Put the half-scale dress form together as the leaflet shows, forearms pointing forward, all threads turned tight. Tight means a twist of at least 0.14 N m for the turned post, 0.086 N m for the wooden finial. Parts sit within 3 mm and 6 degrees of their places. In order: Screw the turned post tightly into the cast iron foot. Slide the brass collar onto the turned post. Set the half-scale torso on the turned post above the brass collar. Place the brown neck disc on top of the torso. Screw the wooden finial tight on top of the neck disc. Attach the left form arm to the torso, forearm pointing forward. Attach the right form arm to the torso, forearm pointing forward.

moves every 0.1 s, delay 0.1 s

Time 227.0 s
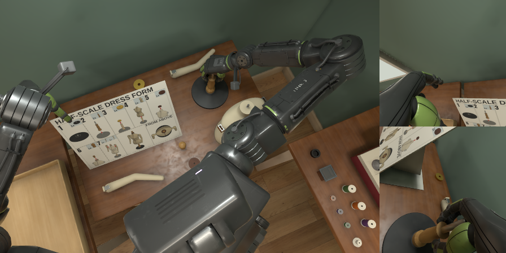C575 R518742363500600501403500522029t516525624i524568626m506569625r490541561l478540555e592645330 L408655303500600500580499440096t515512623i523394624m506394625r490460566l479461559e398630221

R500499499500490500500r500500502
R500499499500488500500l500500501
R500499499500474500500l500501501
R500499498500458500500
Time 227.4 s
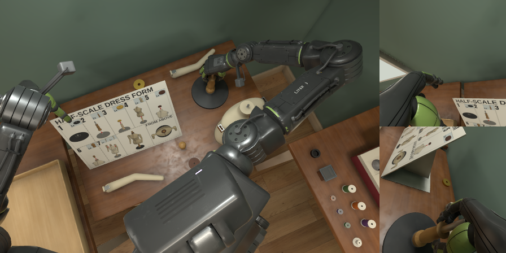C575 R518742363500600501400500506029t515524624i524568626m506569625r490540566l479538558e593650330 L407655303500600500580499440096t515512623i523394624m506394625r490460566l479461559e398630221

R499498499500448500500l500501501
R499499499500444499500
R499499498499443499500
R500499498499443499500
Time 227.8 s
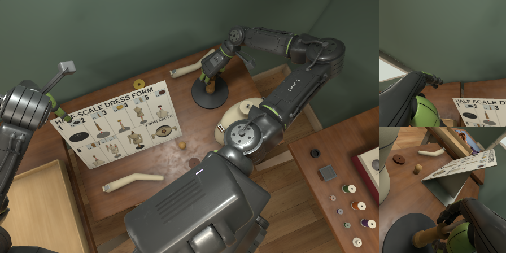C575 R518742363499600501421500438029t515524624i524569626m506569625r490540566l479539559e586659339 L407655303500600500580499440096t515512623i523394624m506394625r490460566l479461559e398630221

R501499498500443499500
R501499498500443499500t500502500i500496500m500498500
R501499499500442499500t500505500i500493500m500495500
R500499499501443499500
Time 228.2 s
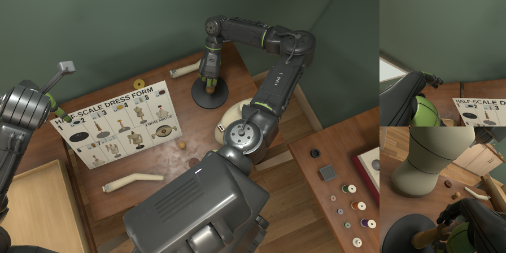C575 R518742363499600499495499400028t515525624i524568626m506568625r490540566l479539559e572666349 L407655303500600500580499440096t515512623i523394624m506394625r490460566l479461559e398629221

R500499499501452499500t500502500i500496499m500495500
R500499498500463499500t500502499m500500499
R500499498500478500500t500508498i499495499m500498499r500500499l500500499
Rt501513497i499493498m500496498r500500497l501500497
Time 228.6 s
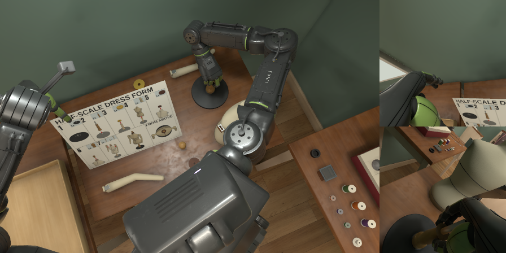C575 R518742363500600498562499422021t515527625i524563626m506563625r490540566l479539559e563670353 L407655303500600500580499440096t515512623i523394624m506394625r490460566l479461559e398629221

R501499499t500509498i499494498m500498499
Rr500500497l501501497
Rt500509497m500498499r500500497
R500499499501508500500r500500497l500500498
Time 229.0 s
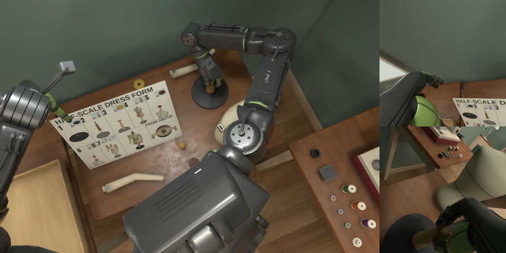C575 R518742363499600498568499426019t515528624i524562625m506563624r490540563l479540556e563670353 L407655303500600500580499440096t515512623i523394624m506394625r490460566l479461559e398629221

R501499498501520500500r500500497l500500498
R501499498500535500500t501509498r500500497l500500498
R501499498500548500500
R501499499500556500500t503511498i499494499r500501498l500501498
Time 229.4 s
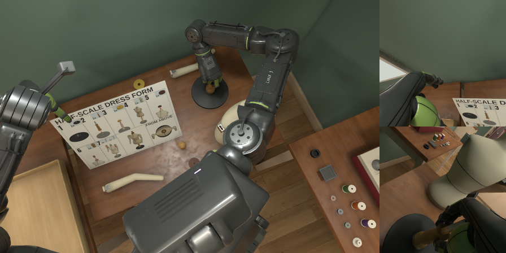C575 R518742363499600499543499410019t514528624i524562625m506562624r490540559l479540553e565669352 L407655303500600500580499440096t515512623i523394624m506394625r490460566l479461559e398629221

R501498499500557500500t504513497m500497499
R501498498501557500500t504513497i499493498m500496499
R501499498501557501500r499501499l500501499
R501499498501557501500m500495498e533480474
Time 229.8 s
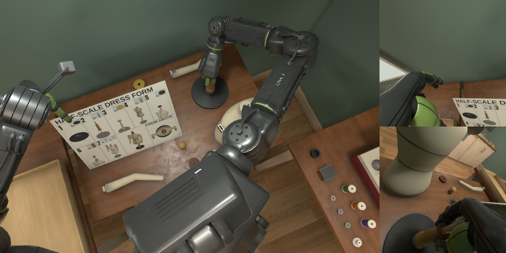C575 R518742363500600500461500408018t513529624i524562626m506563624r491541557l479541552e577663346 L407655303500600500580499440096t515512623i523394624m506394625r490460566l479461559e398629221

R502499499501557500500i498493498r499501499
R501499498501555501500
R502499498501551501500
R501498499501542501500
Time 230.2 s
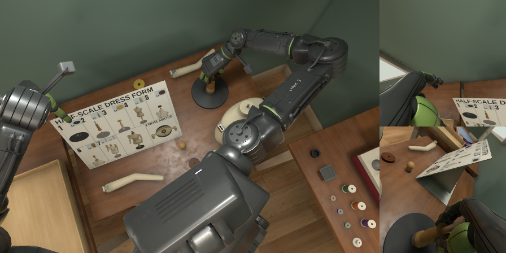C575 R518742363500600501405500467018t514530624i524562626m506563624r490542556l478542551e590654335 L407655303500600500580499440096t515512623i523394624m506394625r490460566l479461559e398630221

R501498499500527500500e506488491
R501498499500514500500t504511497i498491497r500501499
R501498499501509500500
R501498498501509500500
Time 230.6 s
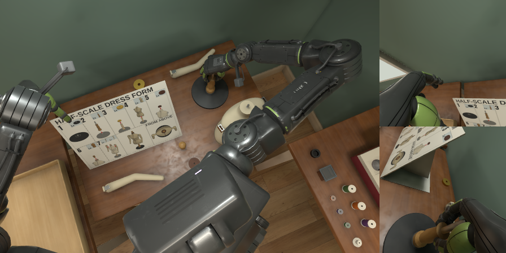C575 R518742363500600500401500511018t515530624i524563626m506563624r490542556l478542551e593649330 L407655303500600500580499440096t515512623i523394624m506394625r490460566l479461559e398629221

R501498498501509500500
R501498499501508500500
R501498499501508500500
R501498499501509499500
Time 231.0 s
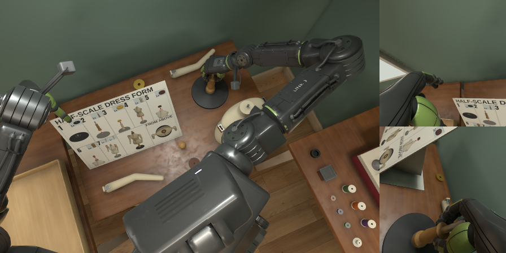C575 R518742363500600501403500524018t515530624i524563626m506563624r490543556l478542551e592645331 L407655303500600500580499440096t515512623i523394624m506394625r490460566l479461559e398629221

R501498499500509500500
R500498497499507500500e497495501
R500498497500508500500
R501498498501509500500t502509497m500496498
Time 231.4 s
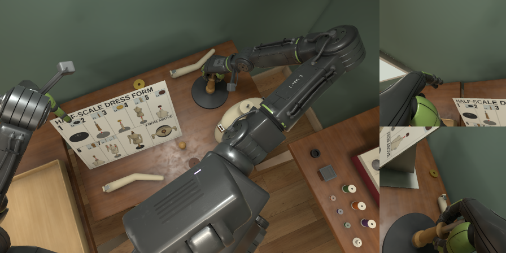C575 R518742363500600500407500536018t516530624i524563626m506563624r490543556l478542551e588639333 L407655303500600500580499440096t515512623i523394624m506394625r490460566l479461559e398629221

R501498498501510500500t502510497m500495498
R500498498500516500500t502509498m500496499e513518490
R500498498500521500500i499492498
R500498498501509500500t501504499i500497499m500498499
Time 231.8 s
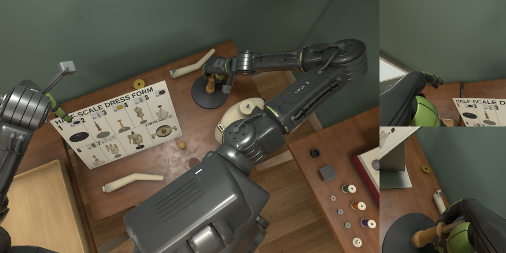C575 R518742363500600500414500552018t516530624i524563626m506563624r490543556l478542551e594647328 L408655303500600500580499440096t515512623i523394624m506394625r490460566l479461559e398629221

R501498498500489500500t500499500i500501500m500501500
R501499498500481499500t500497500i500503500m500503500
R499499498500485500500t500495500i499503500m500504500e486481512
R499498497500488500500t500497500e484483512
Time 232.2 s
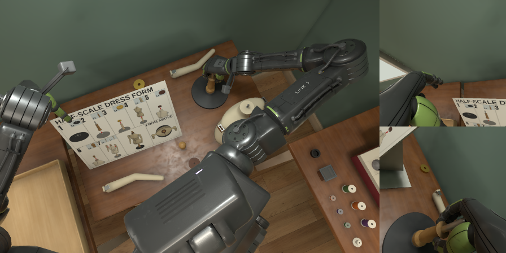C575 R518742363501600501412500547022t516529624i524566626m506565625r490543556l478542551e593645329 L407655303500600500580499440096t515512623i523394624m506394625r490460566l479461559e398629221

R500498500501490500500e483484512
R501499501501491500500i500502499m500501500r500498504l500498504
R500499500500490500500t499499500m500501500r500499504l500499503e507512497
R498499497500489501500r500499503l501498506
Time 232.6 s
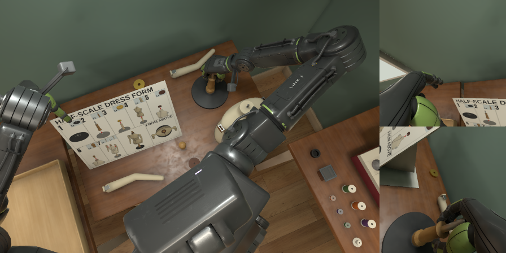C575 R519742363501600501406500533028t516526624i523568626m506568625r490542557l478541552e588640332 L407655303500600500580499440096t515512623i523394624m506394625r490460566l479461559e398630221

R500499497500490500500r500499505l500500503
R500499498500490500500r500499505l500500503
R500499498500490500500m500501500r500499505l500500502
R499498498500490500500r500500502
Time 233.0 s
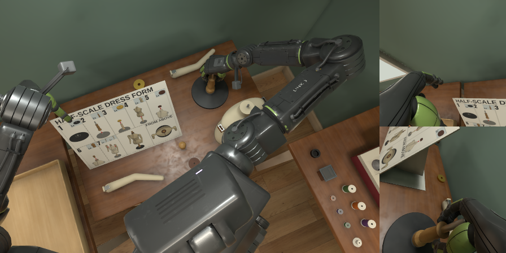C575 R518742363500600501402500518029t515525624i524570625m506569625r490540563l478540557e592646331 L408655303500600500580499440096t515512623i523394624m506394625r490460566l479461559e398629221

R500499498500488500500r500500502l501500501
R500499499500475499500r500500501l501500501
R500499499500459499500
R500499499499448500500l500499501
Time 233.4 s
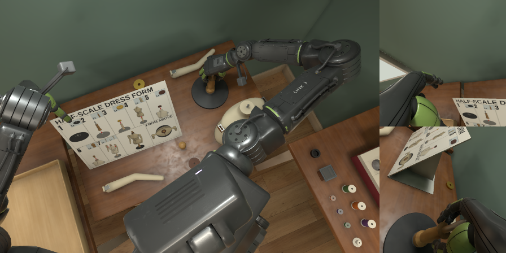C575 R518742363500600501400500493030t515525624i524570625m506570625r490540566l479540559e592651331 L407655303500600500580499440096t515512623i523394624m506394625r490460566l479461559e398630221

R500499499499444500500
R499499499500443500500
R500499498500444499500
R501499497500443499500
